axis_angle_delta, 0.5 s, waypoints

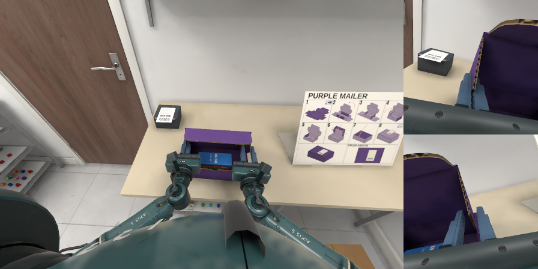R 496 -81 125, 100 8 -4, 8 -100 1, 22. L 488 144 127, 99 14 -3, 14 -99 2, 2. Base. Head 11 46. Camera 108 15 582, 68 13 -72, 19 -98 0

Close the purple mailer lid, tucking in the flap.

right position: -4.7 -3.0 2.5; rotation: -0.45 0.38 0.81 26.2; gripper: 4.6
left position: 0.0 0.0 -0.1; rotation: 0.49 0.54 0.69 0.4; gripper: 0.0
base: 0.0 0.0 0.0
head: -0.1 -0.2
